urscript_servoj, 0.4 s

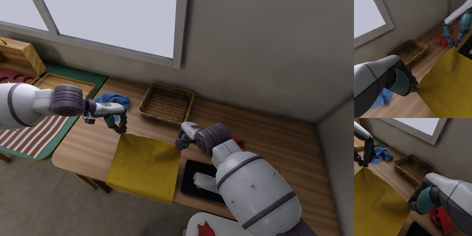R joints 112 46 -94 99 81 -48 30, 764 -92 110, -21 15 -97, 86 50 -11, 0, tips 20 51 153, 30 63 155, 6 59 154. L joints 89 58 -68 115 59 -61 52, 701 171 113, -12 -23 -97, -98 18 8, 0, tips 19 -51 153, 31 -64 155, 5 -61 153. Torso joints 411. Base. Camera 441 -191 777, 54 22 -81, 46 -88 7
servoj([1.9537, 0.7988, -1.6475, 1.7220, 1.4062, -0.8440, 0.5249]) # right
rq_move(255) # right
set_thumb([0.020, 0.051, 0.153]) # right
set_index([0.030, 0.063, 0.155]) # right
set_middle([0.006, 0.059, 0.154]) # right
servoj([1.5459, 1.0067, -1.1804, 2.0067, 1.0276, -1.0677, 0.9086]) # left
rq_move(255) # left
set_thumb([0.019, -0.051, 0.153]) # left
set_index([0.031, -0.064, 0.155]) # left
set_middle([0.005, -0.061, 0.153]) # left
set_torso([0.411])
set_base([0.000, 0.000, 0.0000])

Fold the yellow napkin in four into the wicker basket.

servoj([1.9596, 0.7663, -1.6624, 1.6642, 1.4142, -0.8079, 0.4985]) # right
set_thumb([0.023, 0.066, 0.147]) # right
set_index([0.029, 0.051, 0.150]) # right
set_middle([0.007, 0.055, 0.152]) # right
servoj([1.5507, 0.9879, -1.1840, 1.9540, 1.0157, -1.0381, 0.8733]) # left
set_thumb([0.023, -0.067, 0.147]) # left
set_index([0.029, -0.050, 0.150]) # left
set_middle([0.006, -0.059, 0.152]) # left
set_torso([0.410])
